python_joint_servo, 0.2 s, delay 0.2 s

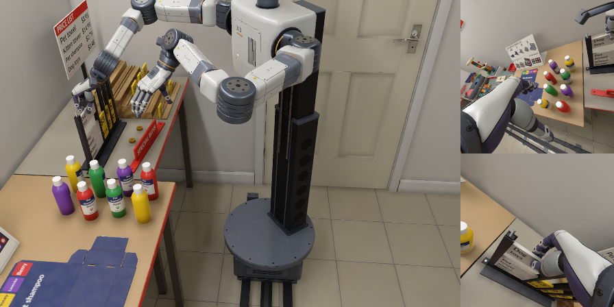R joints 92 47 -109 90 50 -68 92, 657 -324 1009, 4 -2 -100, 81 -58 4, 3, tips 15 38 124, 23 56 126, 7 56 126, -9 40 61, -20 38 55. L joints 90 24 -81 116 56 -98 87, 503 13 1148, 0 0 -100, -100 0 0, 96, tips 15 12 123, 21 -106 124, 4 -106 125, -13 -107 122, -28 -104 102. Torso joints 792. Base. Camera 884 1160 1855, -40 -69 -61, -86 52 -2
right.servo_j([1.604, 0.826, -1.899, 1.568, 0.866, -1.193, 1.614])
right.gripper.move(0.003)
right.move_thumb(0.015, 0.038, 0.124)
right.move_index(0.023, 0.056, 0.126)
right.move_middle(0.007, 0.056, 0.126)
right.move_ring(-0.009, 0.040, 0.061)
right.move_little(-0.020, 0.038, 0.055)
left.servo_j([1.567, 0.416, -1.409, 2.017, 0.986, -1.709, 1.511])
left.gripper.move(0.096)
left.move_thumb(0.015, 0.012, 0.123)
left.move_index(0.021, -0.106, 0.124)
left.move_middle(0.004, -0.106, 0.125)
left.move_ring(-0.013, -0.107, 0.122)
left.move_little(-0.028, -0.104, 0.102)
torso.move(0.792)
base.move(0.000, 0.000, 0.000)

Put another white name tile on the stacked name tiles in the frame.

right.gripper.move(0.027)
right.move_thumb(0.015, 0.024, 0.124)
right.move_index(0.023, 0.071, 0.125)
right.move_middle(0.007, 0.070, 0.125)
right.move_little(-0.020, 0.038, 0.057)
